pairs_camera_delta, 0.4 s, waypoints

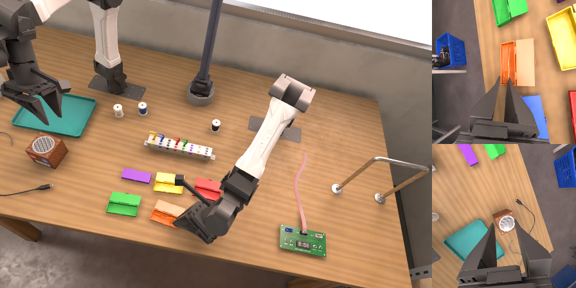R -420 -69 748, -8 80 59, -36 53 -77, 40. L -108 216 818, -67 56 49, 36 -32 87, 16. Camera 843, 14 -52 -84

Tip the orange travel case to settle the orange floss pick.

R: position x=+0 y=+0 z=+0 rotation rx=+0.0 ry=-0.1 rz=-0.1 | L: position x=+5 y=-8 z=-1 rotation rx=+0.0 ry=+0.3 rz=+0.4 grip=-1
